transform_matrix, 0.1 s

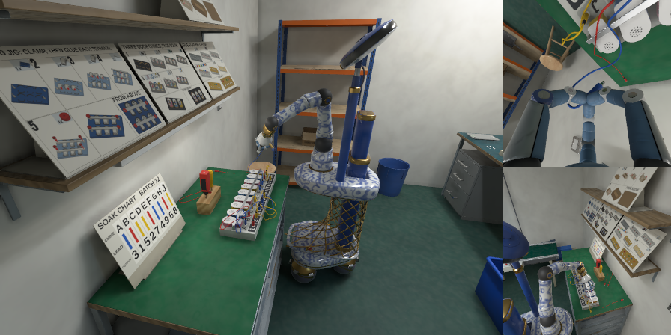R 434 172 226, 35 -48 -80, 89 44 13, 1, tips 0 -7 133, 7 4 129, -7 7 133. Base. Camera 78 1663 837, 24 -87 -43, -96 -27 0
matrix: -0.290 0.890 0.353 0.434 0.759 0.438 -0.481 0.172 -0.583 0.128 -0.803 0.226; gripper: 0.001; thumb: 0.000 -0.007 0.133; index: 0.007 0.004 0.129; middle: -0.007 0.007 0.133
base: 0.000 0.000 0.000

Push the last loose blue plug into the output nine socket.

matrix: -0.418 0.821 0.389 0.401 0.558 0.569 -0.604 0.168 -0.717 -0.036 -0.696 0.206; gripper: 0.000; thumb: 0.000 0.000 0.128; index: 0.003 0.002 0.127; middle: 0.002 -0.001 0.126
